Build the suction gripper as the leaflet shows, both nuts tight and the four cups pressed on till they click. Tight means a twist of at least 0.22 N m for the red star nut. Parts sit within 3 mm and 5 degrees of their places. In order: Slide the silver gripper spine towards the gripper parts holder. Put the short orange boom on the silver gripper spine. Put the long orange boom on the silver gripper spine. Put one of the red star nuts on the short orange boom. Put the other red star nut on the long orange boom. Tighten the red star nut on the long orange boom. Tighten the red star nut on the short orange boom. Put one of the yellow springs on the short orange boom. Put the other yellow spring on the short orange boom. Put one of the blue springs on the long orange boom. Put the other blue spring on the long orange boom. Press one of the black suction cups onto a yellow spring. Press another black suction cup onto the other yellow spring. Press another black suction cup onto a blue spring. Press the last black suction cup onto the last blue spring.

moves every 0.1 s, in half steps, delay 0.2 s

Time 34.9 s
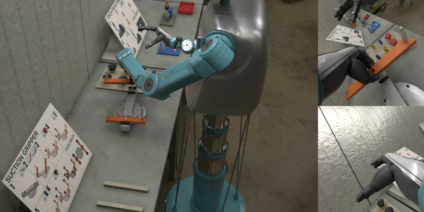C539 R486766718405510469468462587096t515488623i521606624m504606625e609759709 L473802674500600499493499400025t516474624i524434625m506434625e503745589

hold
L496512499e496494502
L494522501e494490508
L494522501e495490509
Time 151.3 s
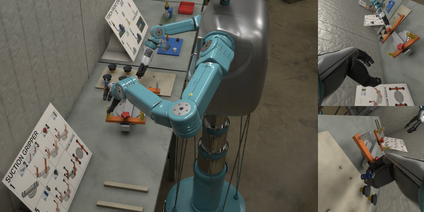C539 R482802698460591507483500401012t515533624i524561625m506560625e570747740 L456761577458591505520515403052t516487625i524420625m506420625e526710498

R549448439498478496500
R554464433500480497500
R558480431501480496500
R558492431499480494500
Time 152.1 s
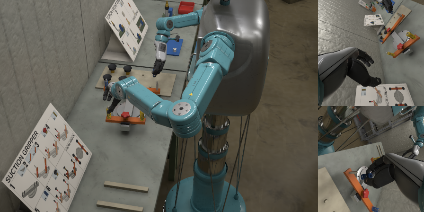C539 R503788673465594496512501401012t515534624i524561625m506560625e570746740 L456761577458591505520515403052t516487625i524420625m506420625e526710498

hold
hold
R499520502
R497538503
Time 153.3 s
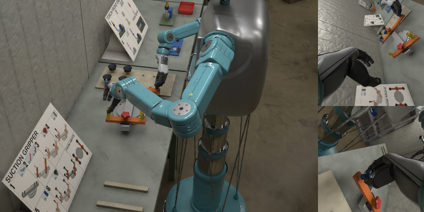C539 R504805672465594495513500401012t515533624i524561625m506560625e573751736 L456761577458591505520515403052t516487625i524420625m506420625e526710498

hold
Rt500504499m500498499
R500498500t500501500i500499500m500499500
Rt500499500i500501500m500501500
R500494500t500499500i500502500m500501500
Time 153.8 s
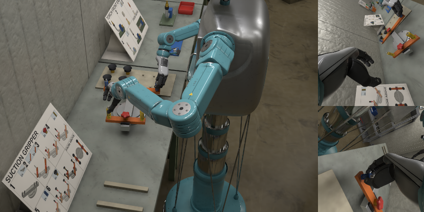C539 R504805672465594495513500401013t515533624i524561625m506560625e573751736 L456761577458591505520515403052t516487625i524420625m506420625e526710498

R500474500t500498500i500503500m500502500
R496450502t500498500i500503500m500503500
R477442515501510498500t500494500i500506500m500507500
R456450529500522497500t500489500i500511500m500512500
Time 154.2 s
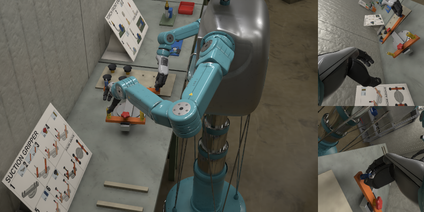C539 R504801672465594495513500401016t515531624i524563625m506562625e573750737 L456761577458591505520515403052t516487625i524420625m506420625e526710498

R434468544497530500500t500484500i500515500m500515500
R420486554496536505500t500482500i500517500m500517500
R414498559497538507500t500486500i500512500m500513500
R414504559496538505500
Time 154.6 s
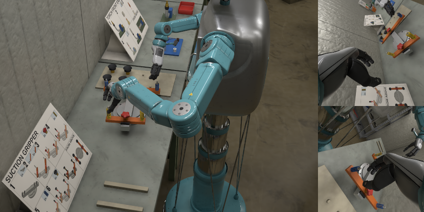C539 R493792679465594500496499400043t515518624i524577625m506576626e569748739 L456761577458591505520515403052t516487625i524420625m506420625e526710498

R413510561495538503500
R414518559492538501500
R421526557491536495500
R429534550489532488500
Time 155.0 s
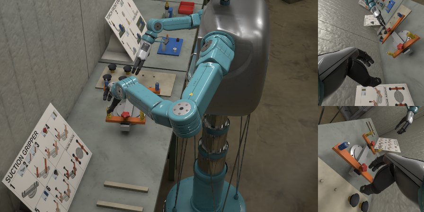C539 R472794694464593507466494406064t515507624i524586625m506586626e563750735 L456761577458591505520515403052t516487625i524420625m506420625e526710498

R440540539488528480500
R453542529489524476500
R468544520490520471500
R480544512491518470500
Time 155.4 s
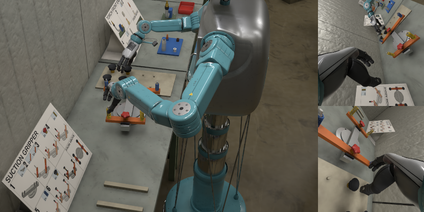C539 R461801702476597506448492415064t515507624i524586625m506586625e551751729 L456761577458591505520515403052t516487625i524420625m506420625e526710498

R488536506493514474500
R493528502494510479500
R497516500497506487500
hold
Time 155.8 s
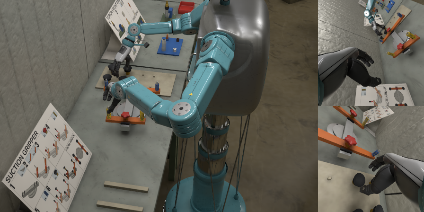C539 R457810704497600501437499422064t515507624i524586625m506586625e541750724 L456761577458591505520515403052t516487625i524420625m506420625e526710498

hold
hold
R507516501t500499500i500501500
R513532500499500502500
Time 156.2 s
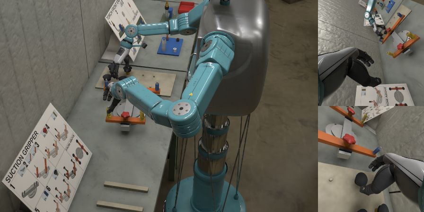C539 R457811704500600500436501424064t515507624i524586625m506586625e540750724 L456761577458591505520515403052t516487625i524420625m506420625e526710498

R508538499
R503534500
R500520500
hold
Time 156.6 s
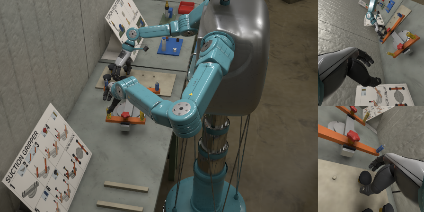C539 R459818704500600500436500424065t515506624i524587625m506586626e540752722 L456761577458591505520515403052t516487625i524420625m506420625e526710498

hold
hold
Rt500506500i500494500m500494500
Rt500512500i500488500m500489500
Rt500512500i500487500m500488500
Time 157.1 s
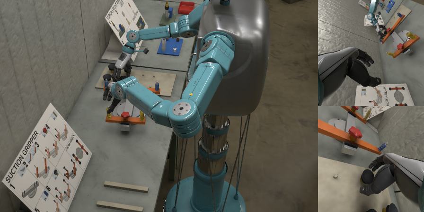C539 R459819704500600500436500424063t515507624i524585625m506585626e540752721 L456761577458591505520515403052t516487625i524420625m506420625e526710498

Rt500511500i500488500m500488500
Rt500510500i500488500m500488500
Rt500498500i499500500m500499500
Rt501504499i499500499m500499498
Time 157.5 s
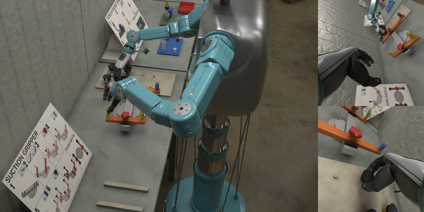C539 R459819704500600500436500424039t515518625i525571626m506571626e540752721 L456761577458591505520515403052t516487625i524420625m506420625e526710498

Rt501510498i499498499m500498498
Rt501514498i499495499m500495498
Rt501511498
R500488500502500501500t501512498i499492499m500492498
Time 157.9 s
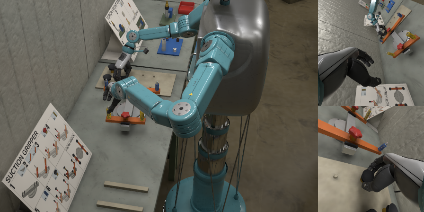C539 R459819704500600500436500424037t515520624i524573625m506572625e540752721 L456761577458591505520515403052t516487625i524420625m506420625e526710498

R501468498502500504500
R501444496501500511500t500512498i500492499
R502424491504500521500
R504414480503500525500
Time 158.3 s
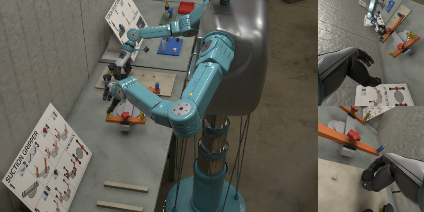C539 R459811703494600501436497424034t515521624i524570625m506570625e544752724 L456761577458591505520515403052t516487625i524420625m506420625e526710498

R502408466503500528500
R497412449500500526500e530508504
R496422432498500522500
R493434420495500516500
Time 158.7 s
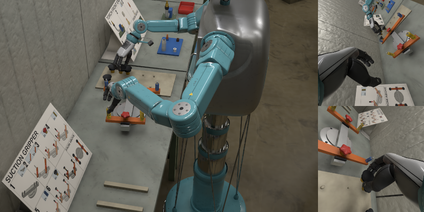C539 R458792695475597503437485424033t515521624i524569625m506569625e552752729 L456761577458591505520515403052t516487625i524420625m506420625e526710498

R490446410492498509500
R487456405492498504500
R485466401492498501500t501513498i499493499m500494499
R488474398493498499500
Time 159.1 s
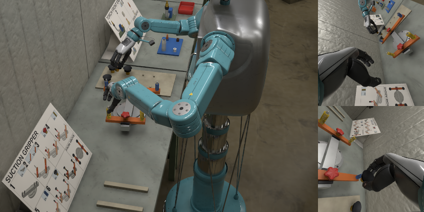C539 R456781678469595498439479424033t515522624i524569625m506569625e549755723 L456761577458591505520515403052t516487625i524420625m506420625e526710498

R488480398493498499500
R486484396493498497500
R486490396495498493500
R484494395497498487500
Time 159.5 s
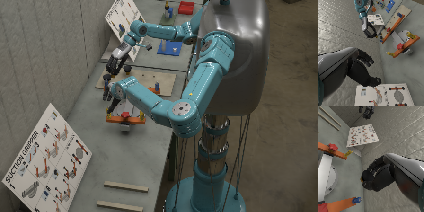C539 R454777656470595493439475425032t515522624i524569626m507569625e541758711 L456761577458591505520515403052t516487625i524420625m506420625e526710498

R484498392499500482500e432472448
R483504394503500477500e422458450
R482512398509500473500e427456428
R485520411509500473500
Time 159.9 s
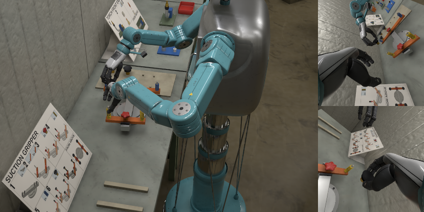C539 R451777633483598493437484424031t515522624i524569626m507569625e527753698 L456761577458591505520515403052t516487625i524420625m506420625e526710498

R490526430508500478500e455460435
R494526459507500485500e468466466
R497514485
hold
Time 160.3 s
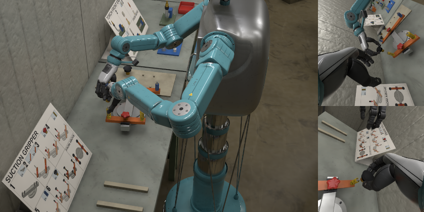C539 R449782618499600500435499424031t515523624i524569626m507569625e517745684 L456761577458591505520515403052t516487625i524420625m506420625e526710498

hold
hold
R498508499
R500518497e496498502
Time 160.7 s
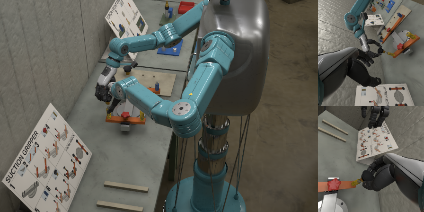C539 R449783618499600500435499424031t515523624i524569626m507569625e517744684 L456761577458591505520515403052t516487625i524420625m506420625e526710498

R500522497e495496506
R500518500e495496506
R500516500e496496505
R500512500e496494505
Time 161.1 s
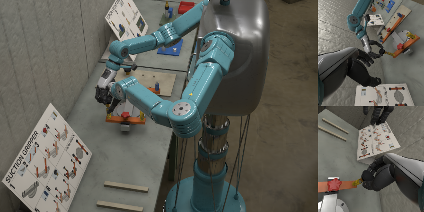C539 R449786617499600500435500424031t515523624i524569626m507569625e516744685 L456761577458591505520515403052t516487625i524420625m506420625e526710498

R502510501e497498503
Rt502512497i499492498m499492498
hold
R500502500
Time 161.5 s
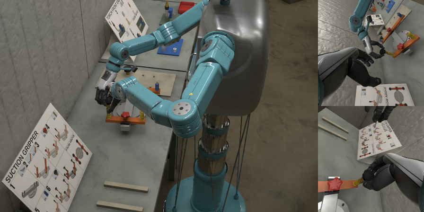C539 R449788617499600500435499424028t515524624i524567625m506568625e516743686 L456761577458591505520515403052t516487625i524420625m506420625e526710498

hold
R500498500
R500496500
R500492500
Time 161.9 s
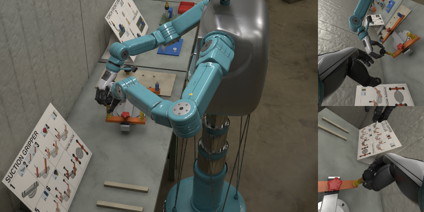C539 R449788617499600500435499424028t515524624i524567625m506566625e516743686 L456761577458591505520515403052t516487625i524420625m506420625e526710498

R500488500m500495499
hold
hold
hold
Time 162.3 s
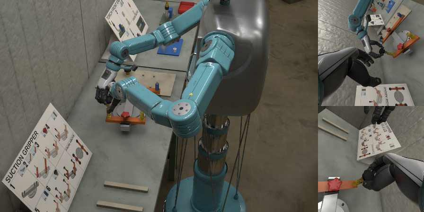C539 R449786617499600500435499424028t516524624i524567625m506567626e516743686 L456761577458591505520515403052t516487625i524420625m506420625e526710498

R502508501
R503514503
R503512503
hold
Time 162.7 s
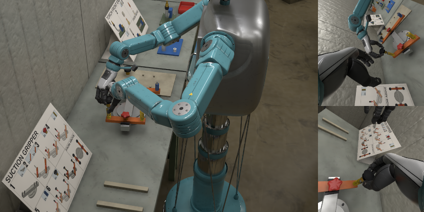C539 R450788618499600500435499424028t516524624i524567625m506567626e516743686 L456761577458591505520515403052t516487625i524420625m506420625e526710498

R500502500501500498500
hold
Rt500512497m500494498
Rt500509499i500495499m500496499
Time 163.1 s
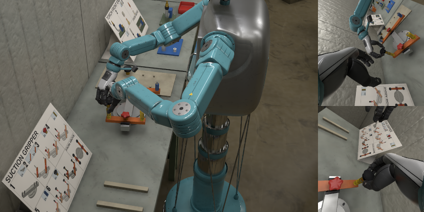C539 R450788618500600500435500424027t516524624i524567625m506567626e516743686 L456761577458591505520515403052t516487625i524420625m506420625e526710498

R500504500t500503500i500498500m500498500
R500506500t500499500i500501500m500501500
R502508501i500502500
R500506500t500498500i500502500m500502500
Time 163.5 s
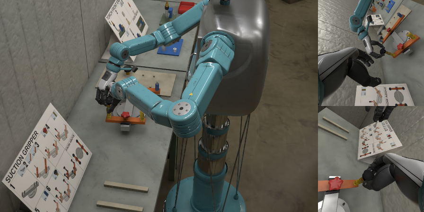C539 R450789618500600500435500424030t515523624i524568625m506567626e516743686 L456761577458591505520515403052t516487625i524420625m506420625e526710498

Rt500498500i500503500m500503500
Rt500494500i500506500m500507500
Rt500489500i500512500m500513500
R500496500t500490500i500511500m500512499
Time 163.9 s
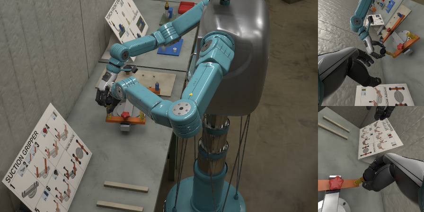C539 R450789618500600500435500424036t515520624i524571625m506571626e516744686 L456761577458591505520515403052t516487625i524420625m506420625e526710498

R500482500t500494500i500508500
R502470501
R508472509m501501500
R516480521
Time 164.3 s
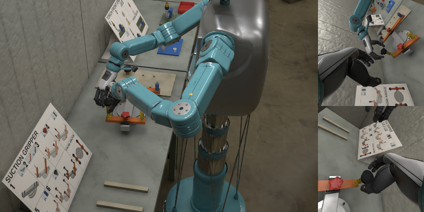C539 R450785618500600500435500424057t515511624i524583625m506583625e516743686 L456761577458591505520515403052t516487625i524420625m506420625e526710498

R522492530
R525498533
R518506522
R510512510
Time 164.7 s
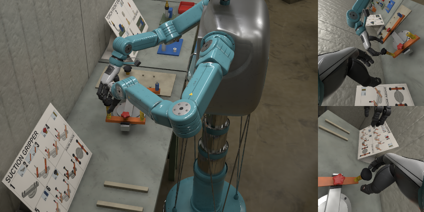C539 R454784624499600500435500424057t515511624i524583625m507583625e518745693 L456761577458591505520515403052t516487625i524420625m506420625e526710498

R503516503
R503518503
R503518503
R505522504
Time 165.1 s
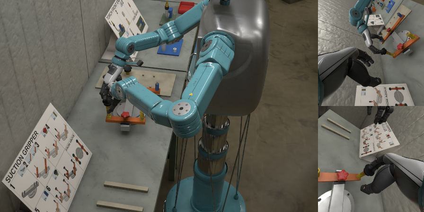C539 R455786625499600499435499424057t515511624i524583625m507583625e520746695 L457761577458591505520515403052t516487625i524420625m506420625e526710498

R503526505
R503528505i499500500
R505528507m500500501
hold
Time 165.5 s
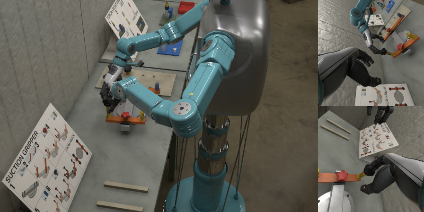C539 R455786624497600498436496424057t515511624i524583625m507583624e521747695 L457761577458591505520515403052t516487625i524420625m506420625e526710498

Ri500500501m500500502
hold
hold
R503528505
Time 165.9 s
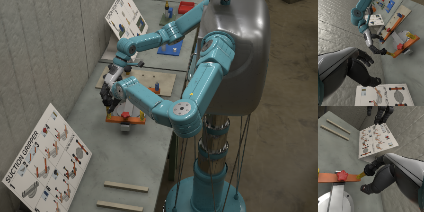C539 R455786625497600497436496424058t515511624i524583626m506584625e521747696 L457761577458591505520515403052t516487625i524420625m506420625e526710498

R505532507
hold
Ri500501500
Rm500501502
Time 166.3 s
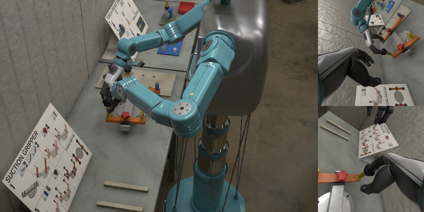C539 R455786625496600497436495424057t515511624i524582626m506582625e521748696 L457761577458591505520515403052t516487625i524420625m506420625e526710498

hold
R503528505t500498500i500504500m500504502
R500516503t500496500i500507500m500507502
R499502502i500507500m500508502
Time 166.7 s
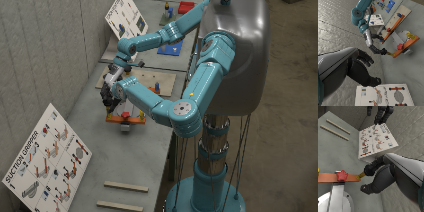C539 R455786625497600497436496424058t515510624i524583625m506582625e521748696 L457761577458591505520515403052t516487625i524420625m506420625e526710498

R497488497i500506500m500508502
R497474500503502497500i500501500m500509501
R500462516498504506500i500498500m500502499
R507462539493504515500m500497499
